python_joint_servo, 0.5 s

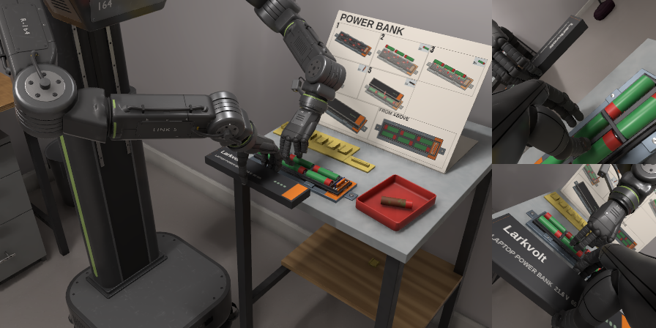R joints 54 25 -83 85 82 -49 -40, 457 19 88, 0 0 -100, 0 100 0, 52, tips 12 8 105, 17 72 105, 3 72 105, -11 72 102, -23 67 91. L joints 26 41 -46 89 80 -63 -69, 442 167 46, 3 1 -100, 0 100 1, 21, tips 12 -21 105, 19 -54 105, 5 -54 106, -8 -35 47, -19 -35 43. Torso joints 840. Base. Camera 1063 -642 708, -57 60 -56, 73 68 -2
right.servo_j([0.949, 0.437, -1.440, 1.488, 1.424, -0.850, -0.695])
right.gripper.move(0.052)
right.move_thumb(0.012, 0.008, 0.105)
right.move_index(0.017, 0.072, 0.105)
right.move_middle(0.003, 0.072, 0.105)
right.move_ring(-0.011, 0.072, 0.102)
right.move_little(-0.023, 0.067, 0.091)
left.servo_j([0.446, 0.716, -0.805, 1.547, 1.396, -1.105, -1.205])
left.gripper.move(0.021)
left.move_thumb(0.012, -0.021, 0.105)
left.move_index(0.019, -0.054, 0.105)
left.move_middle(0.005, -0.054, 0.106)
left.move_ring(-0.008, -0.035, 0.047)
left.move_little(-0.019, -0.035, 0.043)
torso.move(0.840)
base.move(0.000, 0.000, 0.000)

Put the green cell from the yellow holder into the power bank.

right.servo_j([0.920, 0.334, -1.419, 1.403, 1.436, -0.801, -0.723])
right.gripper.move(0.037)
right.move_thumb(0.014, 0.045, 0.094)
right.move_index(0.017, 0.050, 0.102)
right.move_middle(0.003, 0.059, 0.103)
right.move_ring(-0.010, 0.067, 0.102)
left.servo_j([0.297, 1.004, -0.632, 1.739, 1.523, -1.005, -1.161])
left.gripper.move(0.018)
left.move_thumb(0.013, -0.023, 0.105)
left.move_middle(0.005, -0.055, 0.106)
left.move_ring(-0.008, -0.034, 0.054)
left.move_little(-0.018, -0.034, 0.047)
